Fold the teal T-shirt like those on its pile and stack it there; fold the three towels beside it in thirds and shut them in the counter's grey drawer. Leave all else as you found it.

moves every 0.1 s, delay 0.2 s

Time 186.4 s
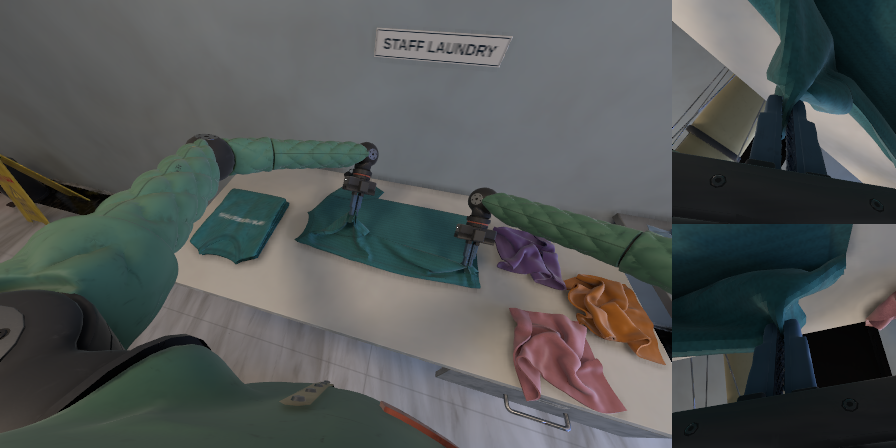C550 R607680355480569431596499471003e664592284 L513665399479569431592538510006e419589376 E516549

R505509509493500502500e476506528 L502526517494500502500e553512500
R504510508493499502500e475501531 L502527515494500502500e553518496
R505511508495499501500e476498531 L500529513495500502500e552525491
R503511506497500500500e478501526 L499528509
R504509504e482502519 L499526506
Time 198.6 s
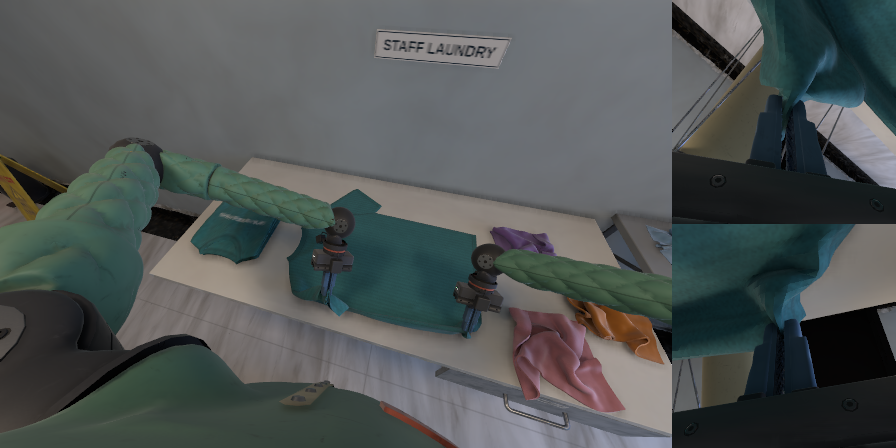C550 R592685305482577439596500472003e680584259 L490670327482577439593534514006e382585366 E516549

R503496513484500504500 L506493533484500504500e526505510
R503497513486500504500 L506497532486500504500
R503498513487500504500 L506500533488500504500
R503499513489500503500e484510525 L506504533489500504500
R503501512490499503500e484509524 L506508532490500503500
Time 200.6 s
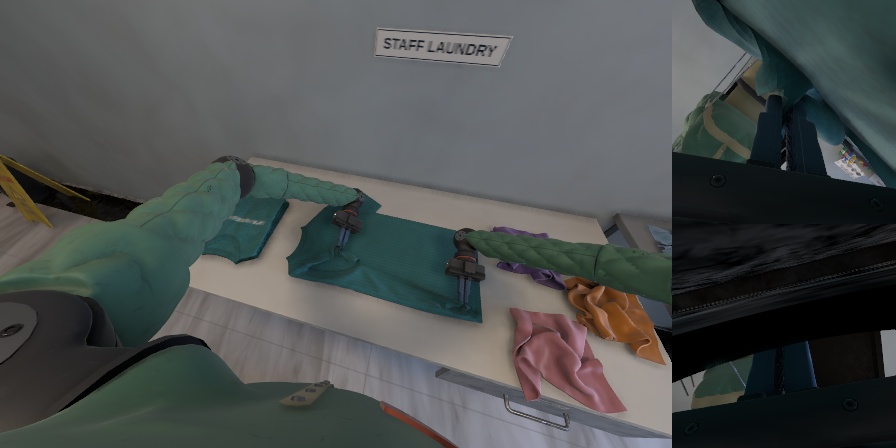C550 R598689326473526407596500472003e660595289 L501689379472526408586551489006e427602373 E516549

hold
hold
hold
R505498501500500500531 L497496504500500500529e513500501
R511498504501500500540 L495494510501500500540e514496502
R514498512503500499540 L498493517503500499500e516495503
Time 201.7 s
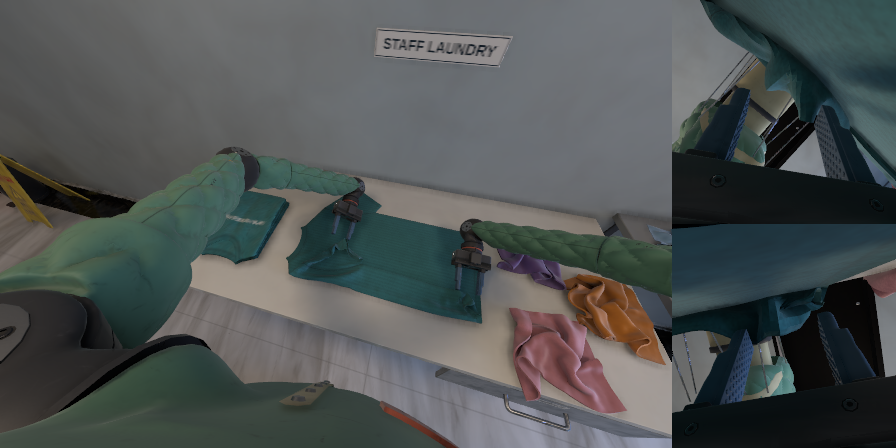C550 R606689337473535410596500471053e660593290 L502686392473535410587549493054e431597375 E516549

R509487524514500495500 L506483523512506488500e510486506
R508484520514500495500 L504481520511506488500e506485505
R508481519514500496500 L505478519511506488500
R507480518514500496500 L505477518511506488500
R507479519514500496500 L505476518511506488500
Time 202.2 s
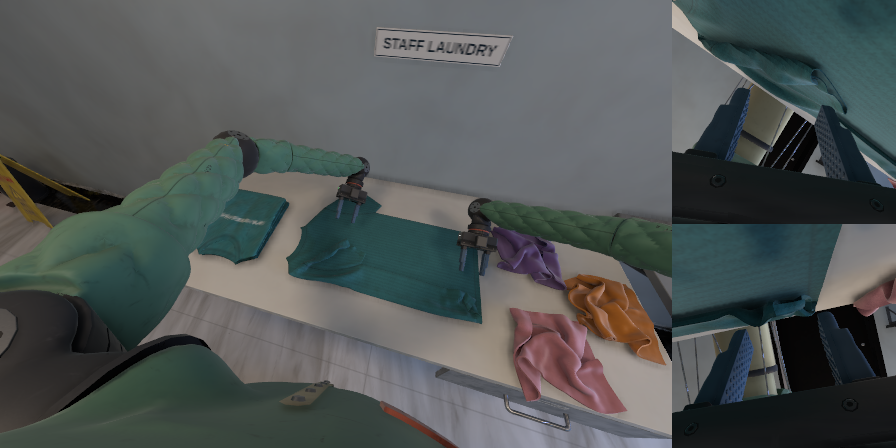C550 R612683350477556421596500472053e661585292 L506679405474556422594534494054e432588378 E516549

R507477519514500496500 L505475518512506487500
R506477518514500496500 L505475518511506487500
R505477517513500496500e503484501 L505475518511507488500e498484502
R506477519513500496500 L506478518511507488500e501486503
R506478520514500496500 L506480519511506488500
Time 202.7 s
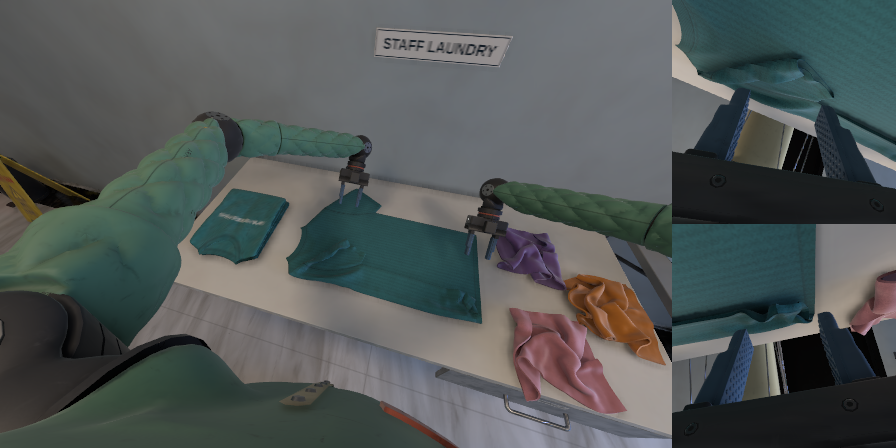C550 R616673360482575437596500472053e666575288 L509667415481576437598514488054e424577379 E516549

R506481520513500496500 L506485518511508489500
R506483519512501496500 L506487518511510491500
R504485518511500497500 L507490517511512493500
R504487517510500497500 L508492517510513494500
R504487518510500497500e496494507 L510492516510514495500
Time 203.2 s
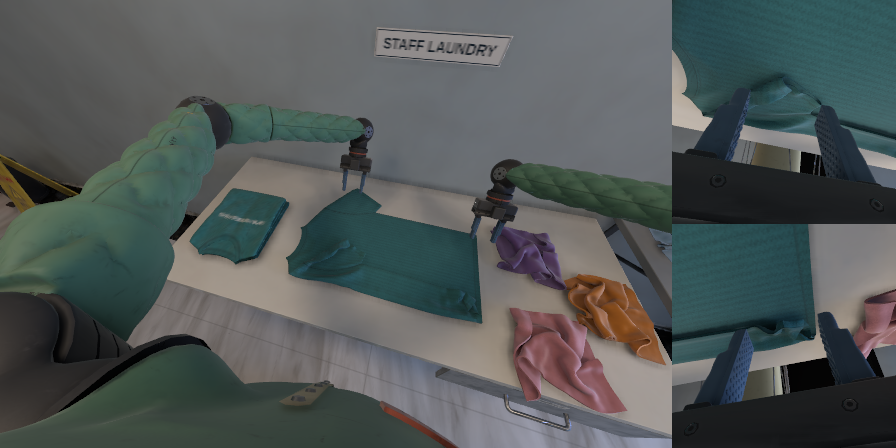C550 R619664370487588455596500471053e670567285 L513659425488589455597500474054e420569380 E516549

R504487518510500497500e496495507 L510492516510513496500
R504487517509500497500e496495507 L510493515510513496500
R504489515509500497500 L509494514510512496500e516497502
R503490514508500498500 L508495511508511496500
R502491512506500498500 L507495510507509496500
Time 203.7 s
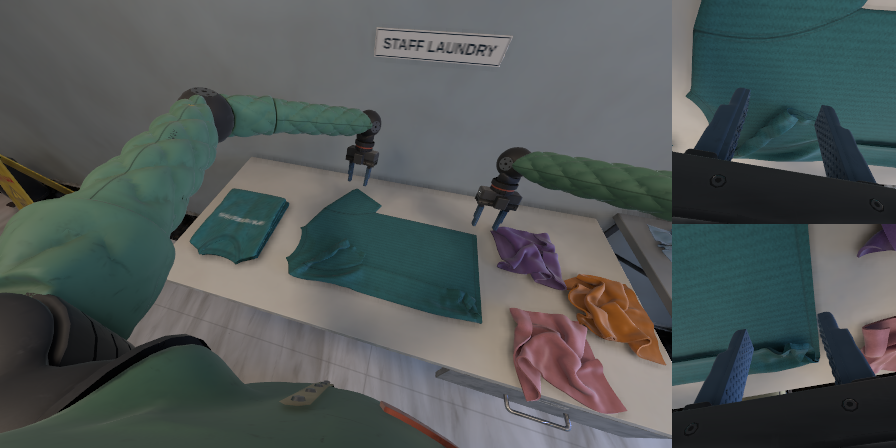C550 R622658380491595471596500472053e671562284 L518656434487596474588499452054e422565381 E516549

R502494509505500498500 L505498508506507497500
R501494507504500499500 L503498507504505498500
hold
R499497500 L500498500501501500500
hold
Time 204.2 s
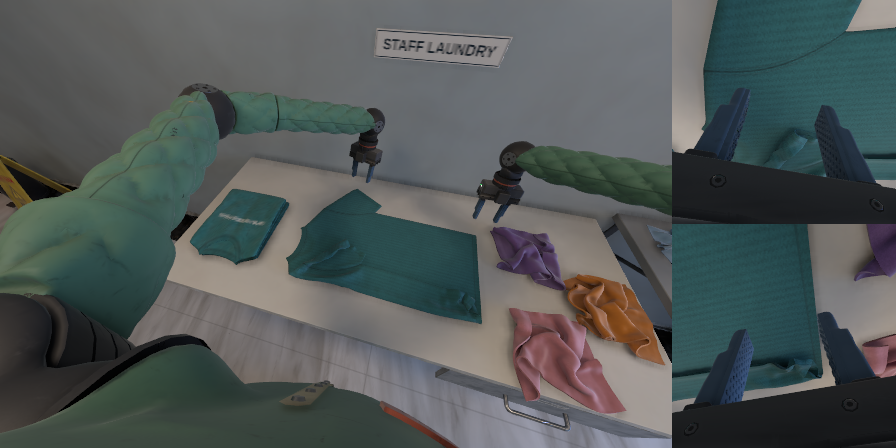C550 R623656385494598480596500472053e671560283 L522656439489598486580500441054e424563381 E516549

hold
R496501494501500499500 L496501492
R493503488501500499497 L494504484501501499500
R489506480502500499500 L491507474501502498500e492506499
R486508475503500500500 L489509468502503498497
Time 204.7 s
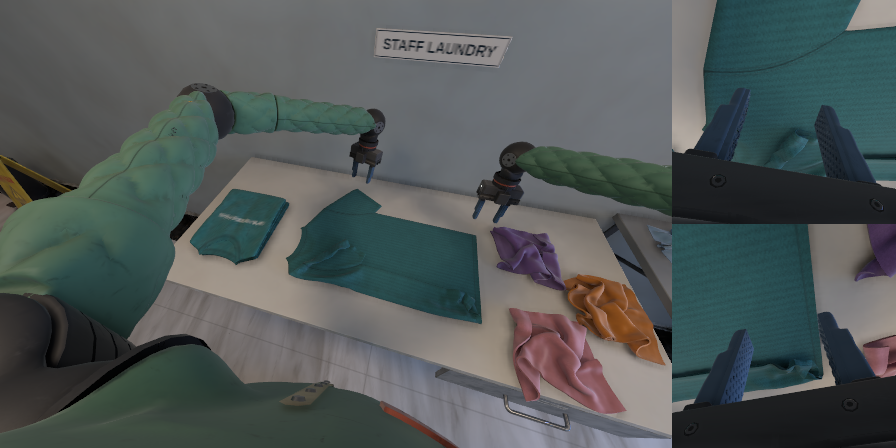C550 R623657384494598481596500472053e672560283 L521656437489598486580501440054e423563381 E516549

R484511471503500499500 L487510462502504498500
R483513468503500499500 L487513457502505498496
R481513467503500499500e504507491 L486514456501504498500e483509496
R482513467503500499500e504507490 L486514457501504498500e483506496
R482513467503500499492e504507491 L486513457502504498500
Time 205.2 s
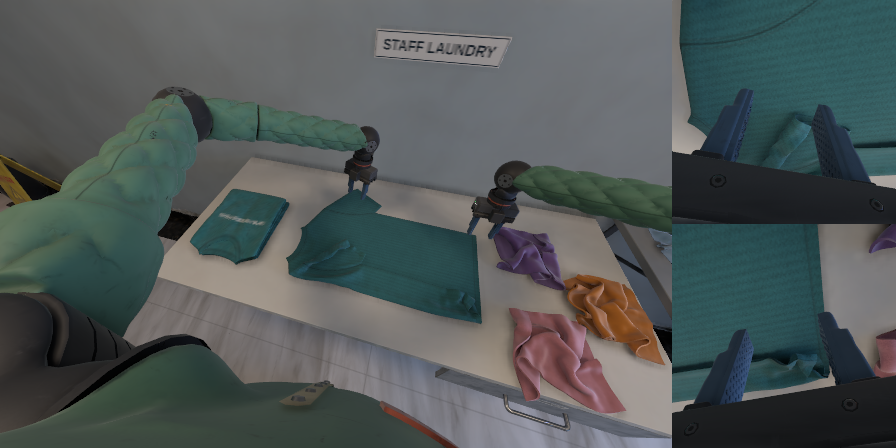C550 R616662371496599486596500472053e676563275 L516662419492599491576500435049e411564379 E516549

R482514466503500499489e504509490 L487513456502504497497
R481514466503500499500e504509490 L486514456501504498500
R482513467503500499497e503510491 L486513456501505498500
R482513467503500499500e502509493 L486514456502505498500
R482513467503500499497e502509493 L486514456502504498496
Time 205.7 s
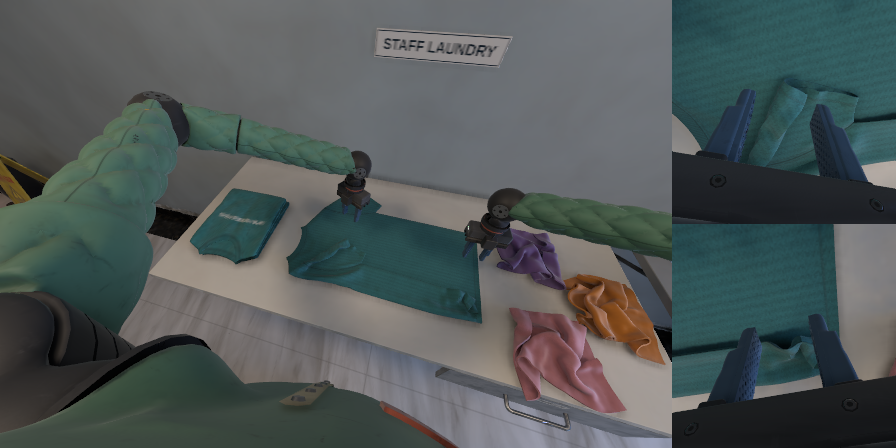C550 R607669354498600492596500472036e680564267 L510669397495600495571500430046e399565376 E516549

R482513466503500499500e502511492 L486514456502504498500
R482513467504500499500e501509494 L486513457501504498500
R482512469 L487513459501504498500
R485510473503500499496 L489511465501504498500
R488508479 L491508472501503498500
